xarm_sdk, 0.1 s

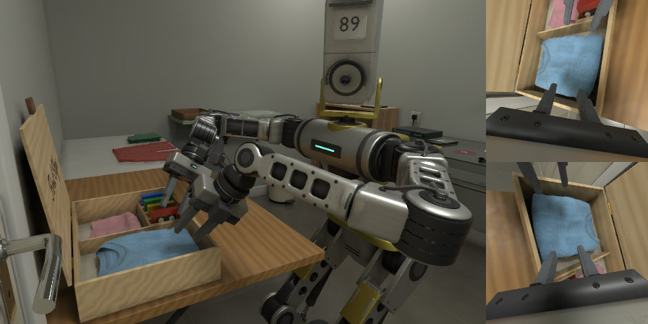R 513 -72 111, 53 37 -76, 83 -3 56, 39. L 516 65 111, 50 -41 -76, -83 3 -56, 39. Base. Camera 690 638 423, -44 -86 -27, -89 46 1
right.set_servo_cartesian([513.0, -71.8, 111.4, 143.4, -19.0, 101.2])
right.set_gripper_position(303)
left.set_servo_cartesian([516.1, 64.6, 111.5, -143.6, -18.9, -105.8])
left.set_gripper_position(303)
base.move(0.0, 0.0, 0.0)

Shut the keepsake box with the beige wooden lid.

right.set_servo_cartesian([505.2, -76.7, 123.4, 143.5, -19.0, 101.2])
left.set_servo_cartesian([508.9, 69.8, 124.5, -143.8, -18.8, -105.8])
